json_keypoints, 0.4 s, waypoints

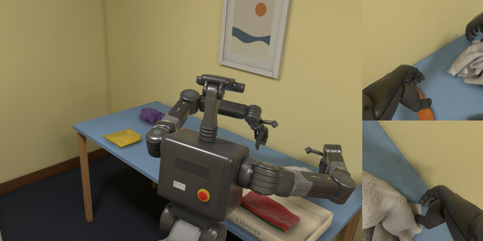R 675 -329 802, 0 0 -100, 99 17 0, 29, tips 15 25 125, 21 69 126, 4 69 126, -12 69 121, -28 72 109. L 569 -32 932, 0 0 -100, -100 5 0, 52, tips 15 -13 124, 21 -80 125, 4 -80 125, -12 -81 122, -27 -82 109. Base. Camera -958 -515 1721, 78 49 -40, 54 -84 3
{"right": {"points": [676.0, -329.6, 921.9, 651.4, -333.2, 802.1, 699.4, -325.2, 801.8], "thumb": [15.3, 25.3, 124.6], "index": [21.0, 69.0, 125.6], "middle": [4.1, 68.9, 125.8], "ring": [-12.4, 69.2, 121.3], "little": [-27.6, 71.5, 108.9]}, "left": {"points": [568.8, -31.7, 1052.5, 532.7, -29.8, 932.5, 604.8, -33.7, 932.5], "thumb": [15.1, -13.3, 124.3], "index": [21.0, -80.4, 125.3], "middle": [4.0, -80.5, 125.3], "ring": [-12.5, -80.5, 122.0], "little": [-27.4, -82.5, 108.9]}, "base": [0.0, 0.0, 0.000]}

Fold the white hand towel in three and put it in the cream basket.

{"right": {"points": [676.0, -329.6, 917.9, 651.3, -333.2, 798.0, 699.5, -325.1, 797.9], "thumb": [15.4, 25.0, 124.6], "index": [21.0, 69.3, 125.9], "middle": [4.1, 69.8, 125.4], "ring": [-12.4, 69.1, 121.3], "little": [-27.6, 71.4, 108.9]}, "left": {"points": [568.9, -30.7, 1051.8, 532.8, -29.3, 931.8, 604.9, -32.8, 931.8], "thumb": [15.2, -13.0, 124.3], "index": [21.0, -80.6, 125.3], "middle": [4.0, -80.0, 125.3], "ring": [-12.5, -80.7, 122.0], "little": [-27.5, -82.6, 108.9]}, "base": [-0.1, 0.1, 0.000]}
